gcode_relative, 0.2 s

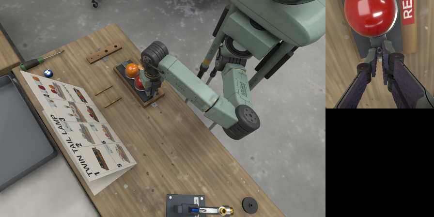R 586 -139 934, -1 0 -100, -96 30 0, 8. Camera 917 151 1714, -37 -23 -90, -71 69 11

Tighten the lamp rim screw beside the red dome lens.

G91 G1 X2.4 Y-1.8 Z-0.1 A0.0 B0.1 C-26.0 S0.0
